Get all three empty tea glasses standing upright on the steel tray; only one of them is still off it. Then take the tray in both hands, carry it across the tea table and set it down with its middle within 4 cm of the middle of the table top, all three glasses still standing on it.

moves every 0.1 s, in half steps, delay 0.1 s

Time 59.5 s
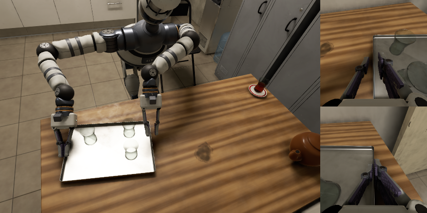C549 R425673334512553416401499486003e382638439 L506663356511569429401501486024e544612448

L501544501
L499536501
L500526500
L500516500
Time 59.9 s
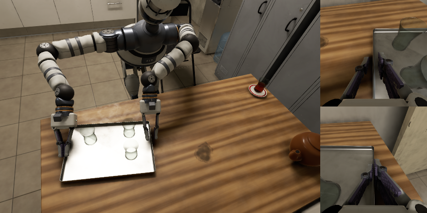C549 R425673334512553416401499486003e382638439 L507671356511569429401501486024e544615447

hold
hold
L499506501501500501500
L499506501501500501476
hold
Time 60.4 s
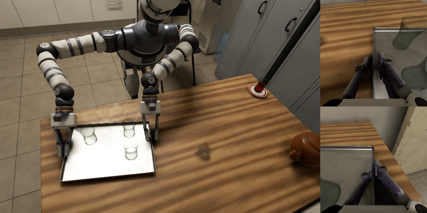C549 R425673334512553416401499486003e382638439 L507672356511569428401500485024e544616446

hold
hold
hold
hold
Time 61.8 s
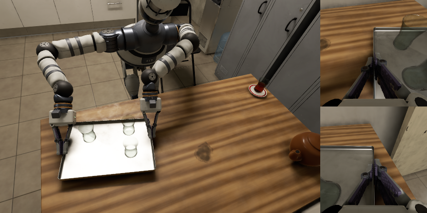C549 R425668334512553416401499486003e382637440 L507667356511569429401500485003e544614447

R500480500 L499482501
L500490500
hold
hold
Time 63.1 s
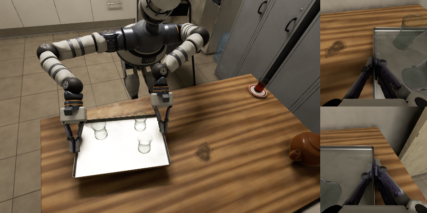C549 R439662333515553416402499482003e386635433 L520661359513569429402500481003e554607450

R592494498500492497500 L584494520500492500500
R592496498500492497500 L582498519500492500500
R592498498500492497500 L582498519503492500500
R592498500500492497500 L582500519503492500500e550486526
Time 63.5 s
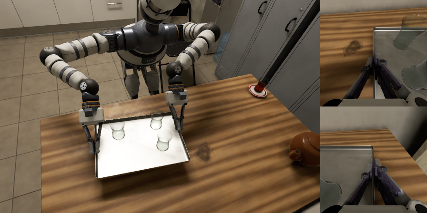C549 R458661333519553417403500477003e393633425 L537660363517569429403500476003e567604454

R592498500499492499500 L582500519501492499500
R593496499499492499500 L584500520500492500500
R595498498499492499500e560484461 L584498520500492500500
R593498499500492497500 L584498518500492500500
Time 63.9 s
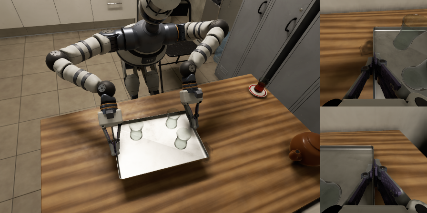C549 R476661332524553418404500472003e404631416 L553660367521569431404500471003e577601459

R593496499500492497500 L584498518501492499500
R592498500501492499500 L582500519503492500500
R591502499499492499500 L581504518501494499500
R588506499499492499500 L578508518500494500500
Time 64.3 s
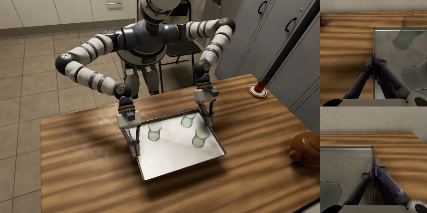C549 R494662332528553420406500467003e416628409 L570660370525569432406500465003e586601465

R582512499500492497500 L572514515500494500500
R576518499500494497500 L568520516500492500500
R562528499499494499500 L554530514501494499500
R548532500499496499500 L541534509501496499500
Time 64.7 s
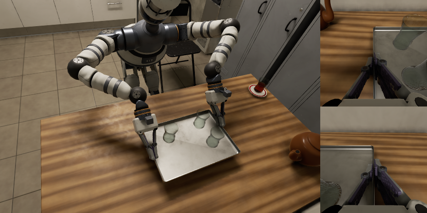C549 R510665331532553421407500462003e429629404 L584663373528569433408500461003e594603470

R530534501 L527534507
R518528501 L517530505
R508522500 L506524503500500500500
R503514500 L501518501
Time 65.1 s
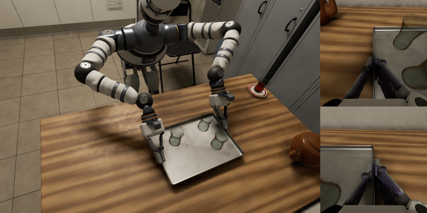C549 R516671331533553422408500461003e435633403 L589670375529569434408500460003e597607471

R500510500 L500510500
R499506501501500499526 L500506500500500500526
hold
hold
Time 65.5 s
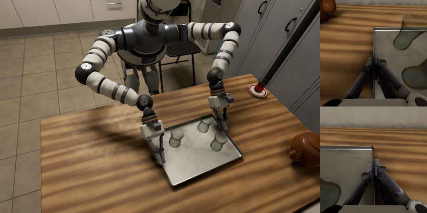C549 R516673331533553422408500460003e436634403 L590672374529569434409499460003e597608471

R500500500
hold
hold
L500502500
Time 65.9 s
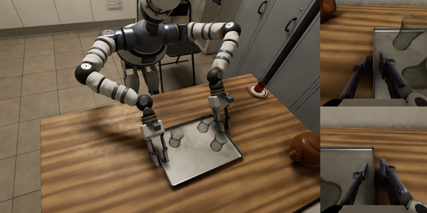C549 R516673331534553422408500461032e436634403 L590672375529569434408500460032e597608471

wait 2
R500494500 L500494500
R500484500 L499484501
R499464504 L499462504
R494448514 L494446511
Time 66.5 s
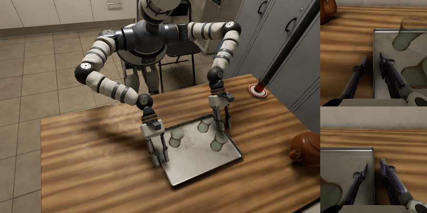C549 R516671331534553422408500461032e436633403 L589670375529569434408500460032e597607471

R488432527 L489426523e505470530
R482424541 L483416534e517482537
R479426550 L481414543e524494538
R478434551500500500528 L483426543503500500540e524502532
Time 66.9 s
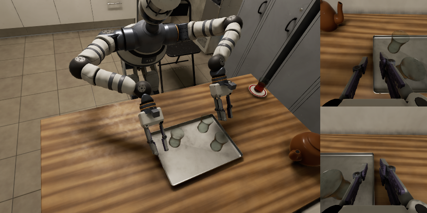C549 R513656339534552422408500461032e430626405 L586653381529569433408500460032e600602479

R482454538 L486446534503500500540e517502522
R489470526 L490464521500500500540e510502513
R494486511 L496484510500500500540e504502504
R499496504501500501500 L500496503500500500531
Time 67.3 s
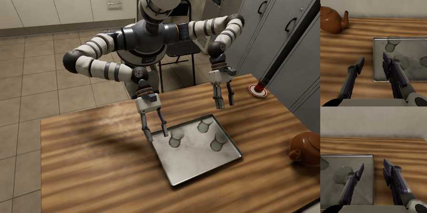C549 R511649344534552422408500461060e426622406 L584645386529569434408500460062e603602482

hold
hold
hold
hold
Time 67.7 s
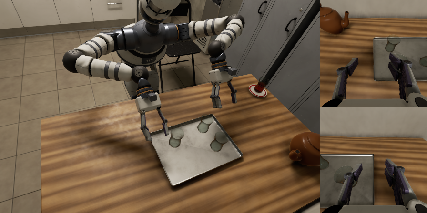C549 R511649345534553422408500461060e426622406 L585645386529569434408500460080e603603482

hold
hold
hold
hold
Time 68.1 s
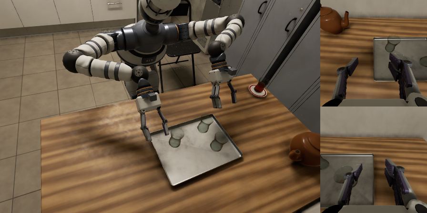C549 R511649345534553422408500461060e426622406 L584645386529569434408500460080e603603482

hold
hold
hold
hold
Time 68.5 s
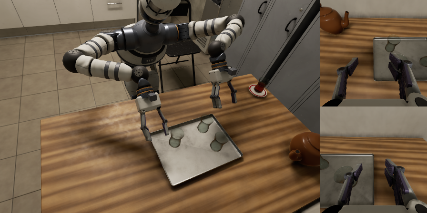C549 R511649345534553422408500461060e426622406 L584645386529569434408500460080e603603482

done
